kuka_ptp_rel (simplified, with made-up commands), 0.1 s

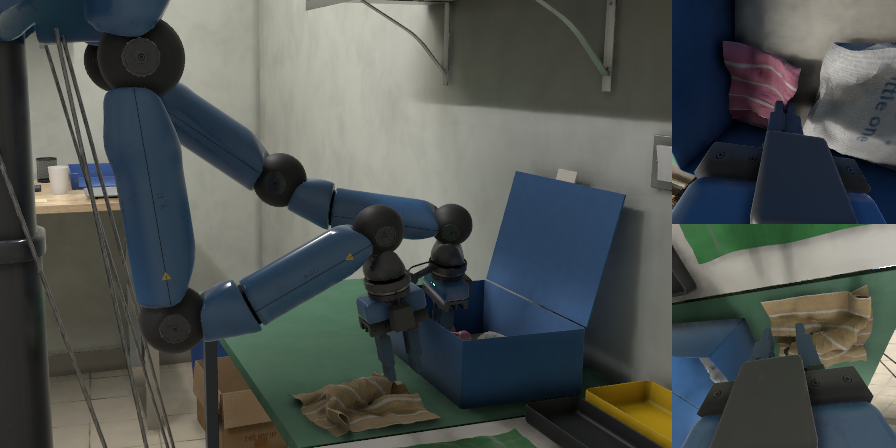R joints 7 -1 119 4 -107 85, 453 -244 887, 21 4 -98, -98 0 -21, 33. L joints -25 49 34 -13 -86 27, 641 8 847, 5 22 -97, 1 -98 -22, 5. Torso joints 687. Base. Camera -41 -1387 1334, 31 93 -18, 95 -32 0

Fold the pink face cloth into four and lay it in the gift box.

L: PTP_REL {A1 0.08, A2 0.02, A3 -0.72, A4 0.76, A5 1.16, A6 -0.45}
L: GRIP(6.6)
